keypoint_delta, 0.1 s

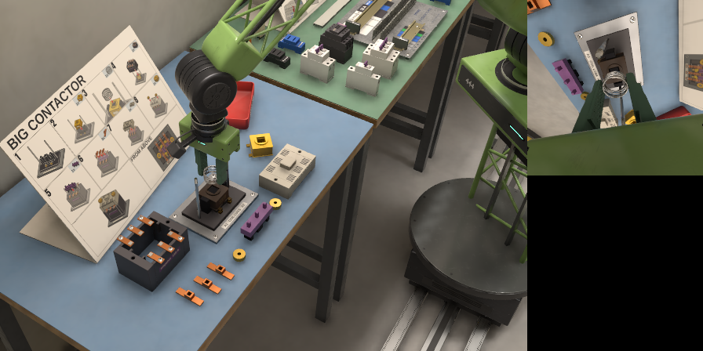R -98 931 910, 0 100 0, -85 0 53, 36. Base. Camera 1024, 1 71 70, 100 -1 0

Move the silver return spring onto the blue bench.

R506455513496500502504500497 B500500500
